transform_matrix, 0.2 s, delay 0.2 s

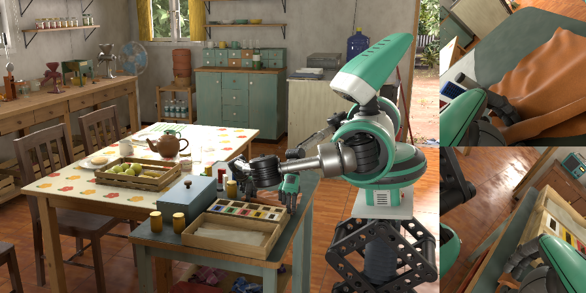R 317 -55 816, 1 -1 -100, -5 100 -1, 16, tips 16 31 124, 24 62 125, 6 61 125, -10 40 66, -21 39 59. L 504 -84 815, -1 0 -100, -3 100 0, 29, tips 15 -26 124, 24 -67 125, 7 -72 125, -10 -40 66, -22 -39 59. Base. Camera -79 1595 1594, 38 -88 -29, -92 -39 -2
right matrix: -0.999 -0.048 0.011 0.317 -0.048 0.999 -0.006 -0.055 -0.010 -0.007 -1.000 0.816; gripper: 0.016; thumb: 0.016 0.031 0.124; index: 0.024 0.062 0.125; middle: 0.006 0.061 0.125; ring: -0.010 0.040 0.066; little: -0.021 0.039 0.059
left matrix: -1.000 -0.026 -0.013 0.504 -0.026 1.000 -0.004 -0.084 0.013 -0.004 -1.000 0.815; gripper: 0.029; thumb: 0.015 -0.026 0.124; index: 0.024 -0.067 0.125; middle: 0.007 -0.072 0.125; ring: -0.010 -0.040 0.066; little: -0.022 -0.039 0.059
base: 0.000 0.000 0.000

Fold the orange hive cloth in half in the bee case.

right matrix: -0.999 -0.048 0.011 0.317 -0.048 0.999 -0.006 -0.055 -0.010 -0.007 -1.000 0.815; gripper: 0.021; thumb: 0.015 0.029 0.124; index: 0.024 0.065 0.125; middle: 0.006 0.064 0.125
left matrix: -1.000 -0.026 -0.013 0.505 -0.026 1.000 -0.004 -0.084 0.014 -0.004 -1.000 0.815; gripper: 0.039; thumb: 0.015 -0.022 0.124; index: 0.024 -0.072 0.125; middle: 0.006 -0.077 0.126; little: -0.021 -0.039 0.059
